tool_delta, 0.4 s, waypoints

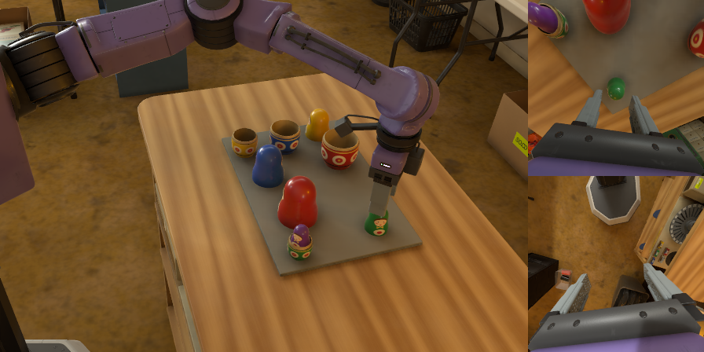R -328 514 403, 0 100 0, 69 0 72, 94. L 234 684 747, 0 100 0, 44 0 90, 49. Base. Camera 768, 3 65 76, 100 -4 0

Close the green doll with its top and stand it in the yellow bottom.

R500500500 L501501539 B500500500
